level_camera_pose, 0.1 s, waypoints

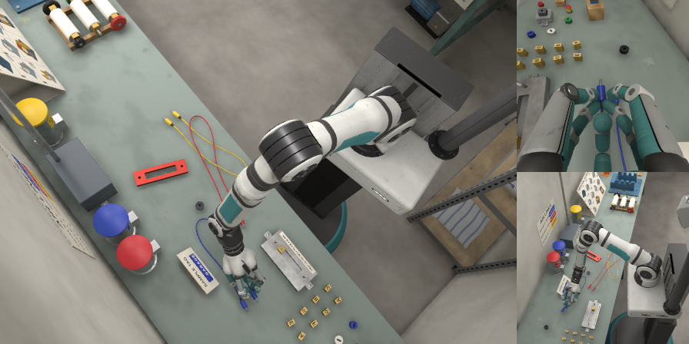R 172 1253 71, 37 65 -66, -77 62 17, 19, tips 0 -24 147, 23 -8 147, 7 1 145, 12 -17 93, -9 -6 148. Base. Camera 1323, 15 93 33, 99 -16 0
R543813268537565434423562517019t500500500i500500500m500500500r500500500l500500500 B500500500

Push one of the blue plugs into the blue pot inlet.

R531796275533565432424562522017i500500501m491494494l511505493 B501501500
